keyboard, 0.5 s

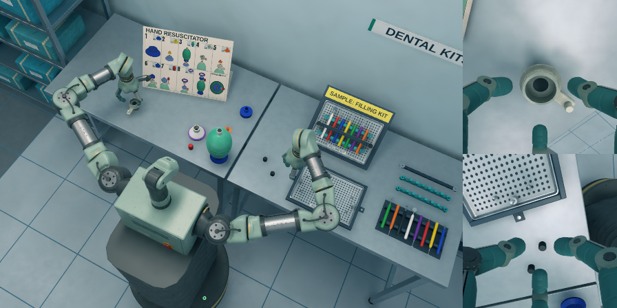R 305 1503 725, 0 100 0, -96 0 -27, 35, tips 0 -26 146, 22 13 146, -22 13 147. L -401 1591 1121, -1 100 0, 72 0 -69, 65, tips 0 41 146, 35 -20 146, -35 -20 146. Base. Camera 1673, 3 89 46, 100 -4 0

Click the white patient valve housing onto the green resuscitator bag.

L> f24
